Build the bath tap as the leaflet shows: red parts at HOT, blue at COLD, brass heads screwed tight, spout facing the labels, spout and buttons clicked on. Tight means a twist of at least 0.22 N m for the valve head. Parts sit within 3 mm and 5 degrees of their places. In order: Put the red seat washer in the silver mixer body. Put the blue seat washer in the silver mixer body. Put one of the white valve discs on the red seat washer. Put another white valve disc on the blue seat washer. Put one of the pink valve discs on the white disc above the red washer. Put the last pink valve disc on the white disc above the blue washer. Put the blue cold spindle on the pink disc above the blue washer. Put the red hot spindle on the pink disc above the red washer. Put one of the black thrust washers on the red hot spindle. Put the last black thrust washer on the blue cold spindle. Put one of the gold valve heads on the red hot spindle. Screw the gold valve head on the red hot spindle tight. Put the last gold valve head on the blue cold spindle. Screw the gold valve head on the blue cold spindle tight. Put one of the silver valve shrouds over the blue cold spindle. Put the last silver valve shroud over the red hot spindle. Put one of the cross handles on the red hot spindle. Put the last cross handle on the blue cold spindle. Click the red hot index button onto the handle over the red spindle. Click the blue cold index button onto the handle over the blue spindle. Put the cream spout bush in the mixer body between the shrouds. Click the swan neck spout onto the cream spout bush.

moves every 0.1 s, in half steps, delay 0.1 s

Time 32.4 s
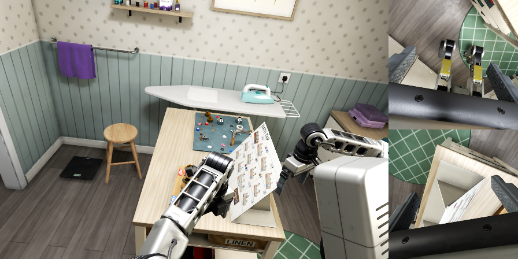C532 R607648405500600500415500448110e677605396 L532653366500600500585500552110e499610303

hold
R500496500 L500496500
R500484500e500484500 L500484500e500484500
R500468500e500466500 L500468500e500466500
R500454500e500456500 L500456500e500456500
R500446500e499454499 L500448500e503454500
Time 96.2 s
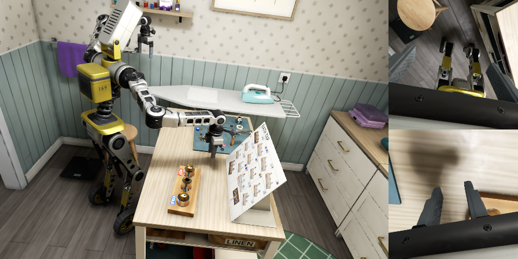C532 R551693502500600500523500403034e479636484 L437627673500600500573500431110e368585689

R550506601501510499500
R550506601500510500500
R550506601500510500500
R549510602501510499500
R548514598501512499500
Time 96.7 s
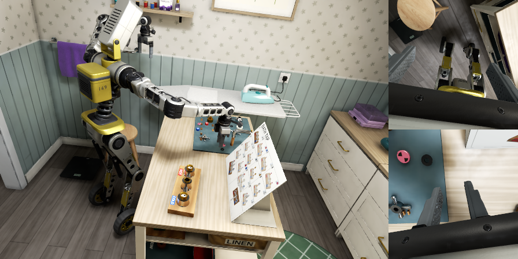C532 R566695532500600500512500401034e502628501 L437627673500600500573500431110e368585689

R544516591500510500500
R533518570500506500500
R521520546501504499500
R512518522
R507514510500502500500
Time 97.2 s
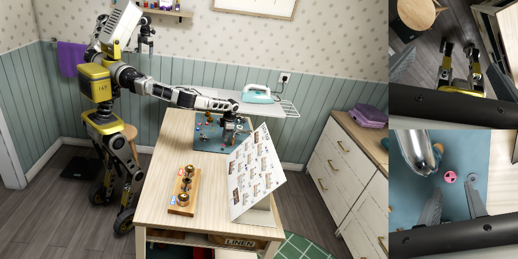C532 R574699548500600500506500400034e512625514 L437627673500600500573500431110e368585689

R503508503
R501504501
R500502500
hold
hold
R499508499500506500500
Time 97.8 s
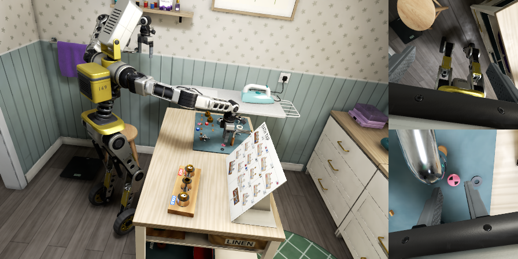C532 R574701549500600500506500400034e513626517 L437627673500600500573500431110e368585689

R499518499500510500500
R499530499500512500500
R500536500500510500500
R499532499
R500522500501502499500
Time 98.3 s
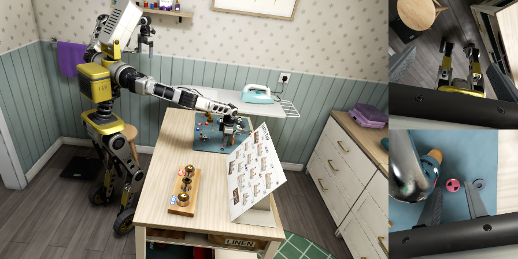C532 R574708548499600500498500400034e514627518 L437627673500600500573500431110e368585689

R500512500
R500508500
hold
R500504500
hold
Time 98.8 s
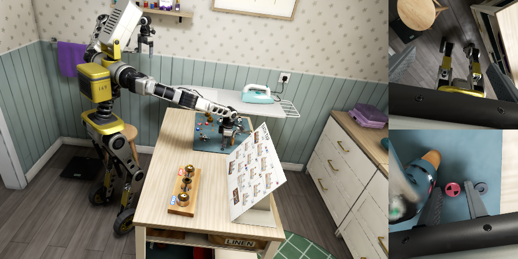C532 R574711548500600500497500400034e514628518 L437627673500600500573500431110e368585689

R500500500500500500485
hold
hold
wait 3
R500474500
R496444496500502500500
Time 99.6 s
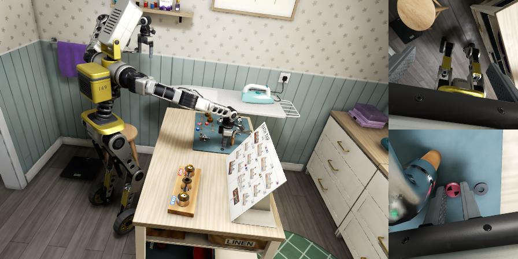C532 R574710548500600500497500400022e514628518 L437627673500600500573500431110e368585689

R485420481500506500500
R473412462499510501500
R458420443499516501500
R446438427499522501500
R438460416500526500500e429536424
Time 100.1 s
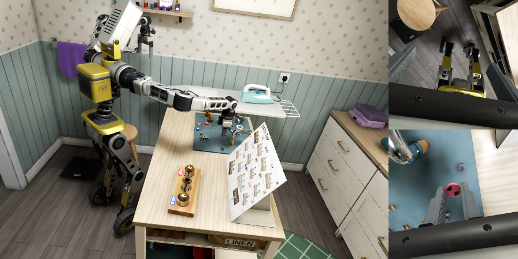C532 R569691541501600500490500401022e506626506 L437627673500600500573500431110e368585689

R432474410501526501500e424546431
R431486409500526503500e419548439
R431492409500526503500e420538449
R431496409499528501500e418536456
R432496407499528501500e416520460
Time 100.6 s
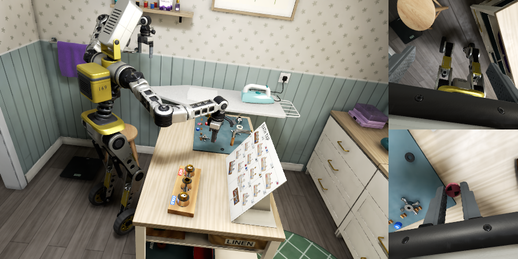C532 R549684515501600500464501407022e481639486 L437627673500600500573500431110e368585689

R432496407499526501500e418502465
R430496407500526503500e415486467
R431498409500528500500e412486473
R434502411500526500500e419484480
R442506420500524500500e430480486
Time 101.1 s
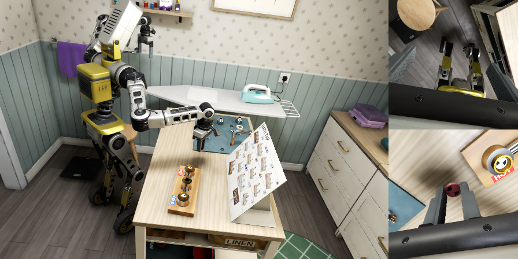C532 R531683491500600500442500419022e458637478 L437627673500600500573500431110e368585689

R453510435500520500500
R467514456500512500500
R481514474499506501500
R492512488499504501500
R497510494
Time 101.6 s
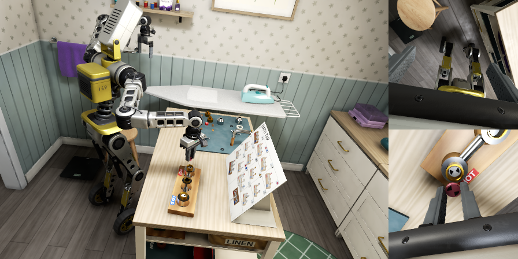C532 R521686478500600500432500427022e449635477 L437627673500600500573500431110e368585689

hold
R500504500
hold
hold
R500500500
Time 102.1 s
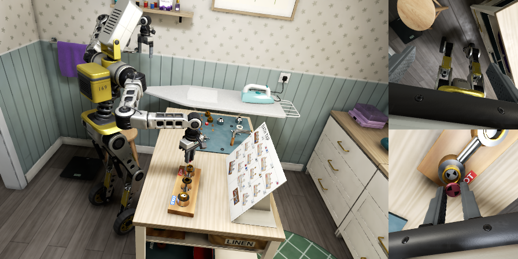C532 R521687477500600500432500427022e449636477 L437627673500600500573500431110e368585689

hold
R501502499
R506512495
R510524490
R509526492
R504524496
R501518499
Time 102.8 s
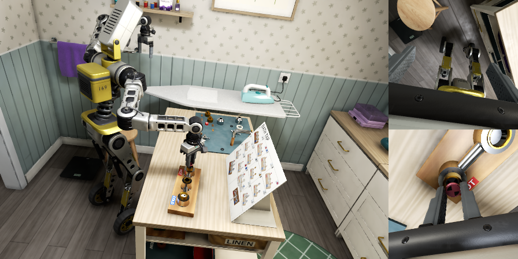C532 R523693476500600500432500427022e451637477 L437627673500600500573500431110e368585689

R500512500
R500506500
R500504500500500500510
R500502500500500500507
hold
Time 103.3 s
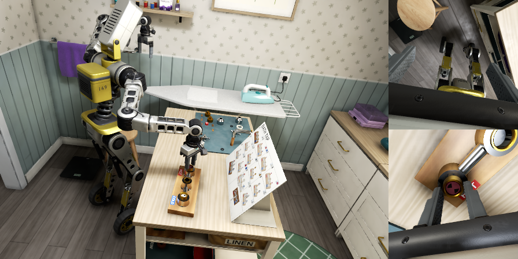C532 R523694476500600500432500427029e451637477 L437627673500600500573500431110e368585689

hold
hold
hold
R502484517499498499500e500502500
R504470540497494497500
R506472571496488496500
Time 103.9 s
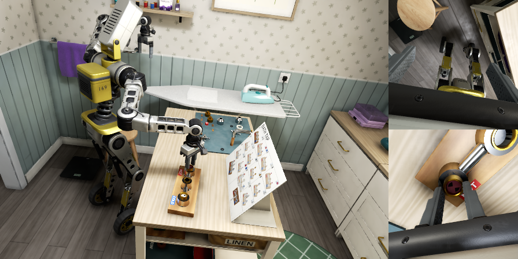C532 R523693477500600499432500427029e451637477 L437627673500600500573500431110e368585689

R510484595495482494500e511498500
R513494608495480491500e518506502
R512500609495480491505e531504504
R512504609496480493500e539500504
R512506609496480493500e551498507
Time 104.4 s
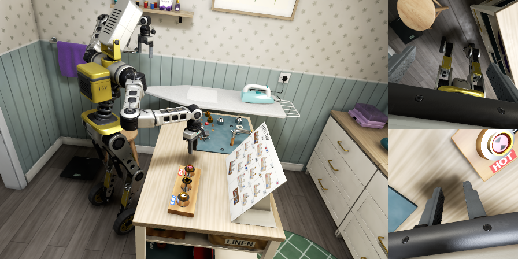C532 R526689504508600494445500416034e457637478 L437627673500600500573500431110e368585689

R512506609497482491500e562496513
R512504609496482490500e566494515
R512504609496480490500e576492522
R512504609497480491500e584490531
R512506609497480491500
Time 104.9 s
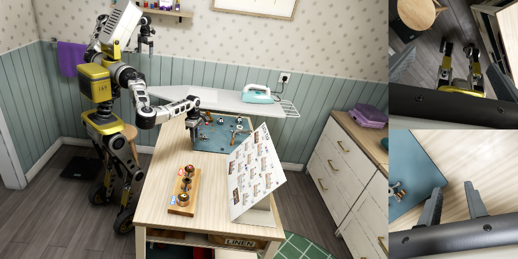C532 R529691531517598492459500409034e472635481 L437627673500600500573500431110e368585689

R513506611497480491500
R512506609497482491500
R512504609499482490500
R513504611499480490500
R513504611499480490500
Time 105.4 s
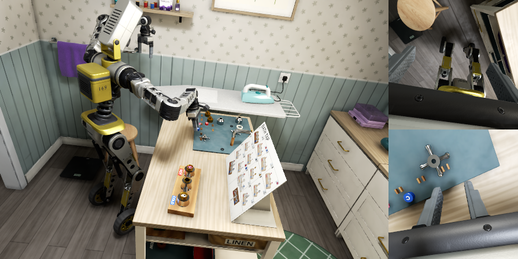C532 R533692563527596494478500402034e501628500 L437627673500600500573500431110e368585689

R512506609499480490500
R512508609499480490500e560478600
R511512605500482492500
R511514597502484490500
R507518572502488493500
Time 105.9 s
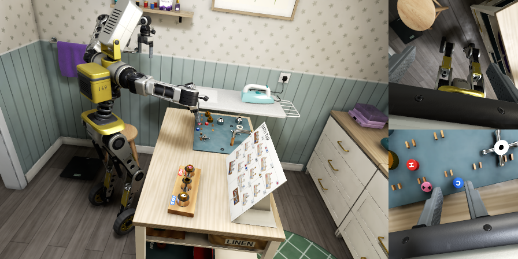C532 R536694589535594497494499400034e515624521 L437627673500600500573500431110e368585689

R506518547502492496500
R503514524500494497500
R500512511
R501508504
R501506501
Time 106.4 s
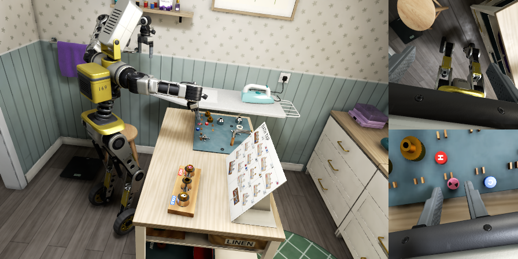C532 R537698601539592500501500400034e519625533 L437627673500600500573500431110e368585689

hold
hold
hold
R500496500500496506500
R501490501501490513500
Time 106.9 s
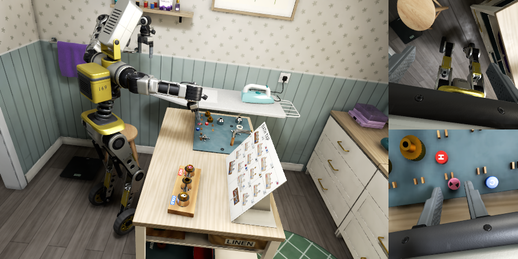C532 R537699601539592500501500400034e519625533 L437627673500600500573500431110e368585689

R503492500501488518500
R503498500499486523500
R504502502496484525500
R504502502496482525500
R503504500496482525500
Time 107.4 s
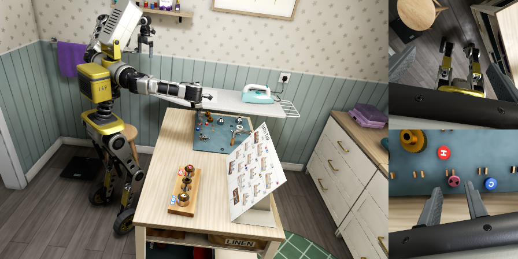C532 R538698602517598503516500401034e519624531 L437627673500600500573500431110e368585689

R503506497495484524500
R503508500495488521500
R501508501497492514500
R501506499498494507500
R501506499498496504500
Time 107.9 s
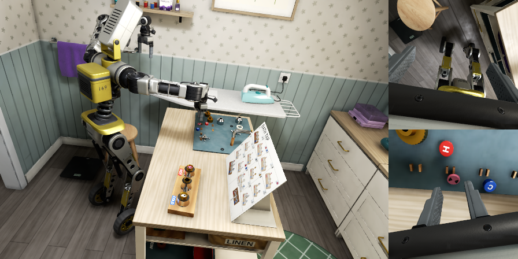C532 R538700602501600501526500403034e519625534 L437627673500600500573500431110e368585689

R500506500
R500504500
R501502499500500500500
hold
hold
R499502501500506497500
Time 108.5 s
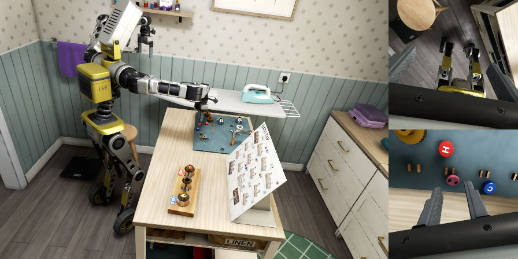C532 R538701602500600500527500404034e520625535 L437627673500600500573500431110e368585689

R497504500500512497500
R497506500501520499500e499494499
R497510500500528500500
R494510503500530500500
R493514501500528500500
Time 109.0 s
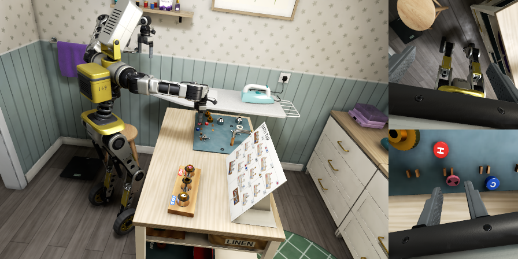C532 R538703602502600500510500401034e520625535 L437627673500600500573500431110e368585689

R494518500500522500500
R497522500500516500500
R500522500
R500518500500502500500
R500512500
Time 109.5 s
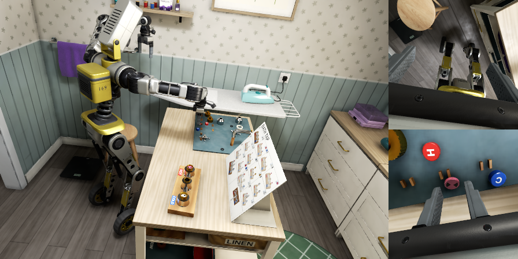C532 R537708602501600500495500400034e520627536 L437627673500600500573500431110e368585689

R500510500
hold
R500504500
R500502500500500500484
hold
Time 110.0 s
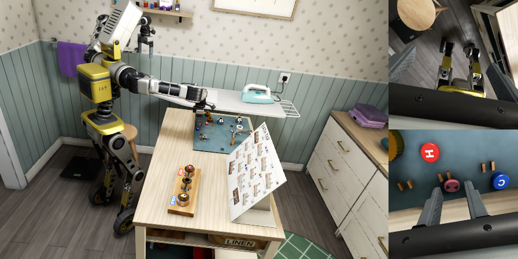C532 R537710602501600500495500400029e520627537 L437627673500600500573500431110e368585689

hold
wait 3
R500474497
R500448489500498500500
R498434463500488503500
R499434435498478504500
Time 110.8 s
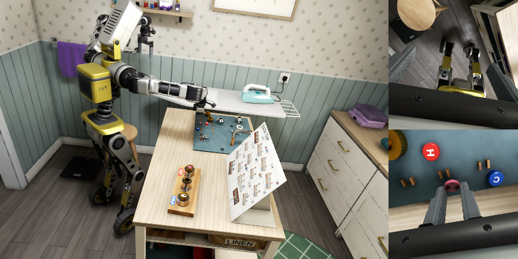C532 R537703600502600500497500400022e519625531 L437627673500600500573500431110e368585689

R497446412500472506500
R496462399498470507500
R495476392498466507500
R494484391497466508500
R494490391497466508500
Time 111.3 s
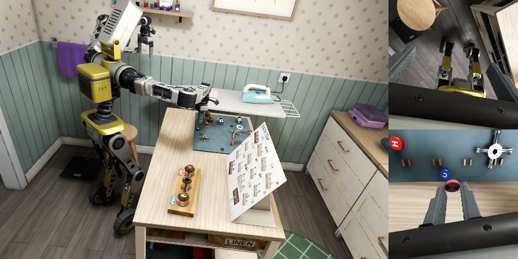C532 R536691575496600499524500403022e508626508 L437627673500600500573500431110e368585689

R494492391497464508500
R492494389497464506500
R491494391497466506500e437524444
R490494389496466507500
R490492389494464505500
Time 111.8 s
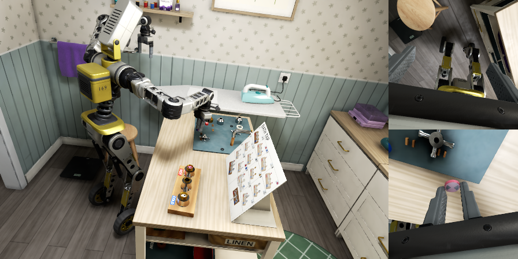C532 R534689545491599495553501415022e491632491 L437627673500600500573500431110e368585689

R488492388494464505500
R490492389494464505500
R490494389494464505500
R488494391493466504500
R487492389493466504500
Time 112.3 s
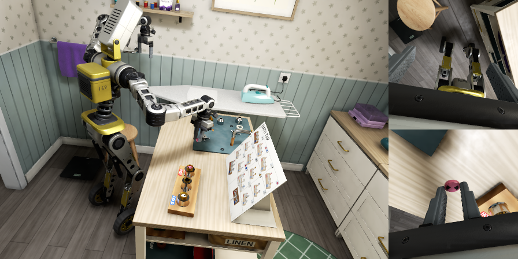C532 R531687516489599487578501437022e475633482 L437627673500600500573500431110e368585689

R487492389493464504500
R485492391493464504500
R485492391491464503500
R484492389491464503500
R484492389493464501500e449492490
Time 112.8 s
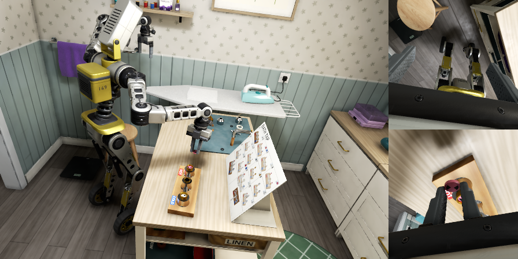C532 R527685486492597478594500465022e461629477 L437627673500600500573500431110e368585689

R484492389493466501500e452496493
R482492390493466501500e456490494
R482492390493464501500e459490497
R481492392492464500500e465494497
R481496392492464500500e469496499
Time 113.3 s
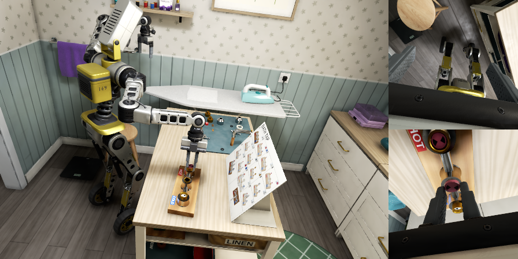C532 R523683459498596471600500494022e452628476 L437627673500600500573500431110e368585689

R479500396492466500500e475500499
R483506412493470498500e483508499
R487510430494476500500
R492512456496484498500
R495514474497492500500
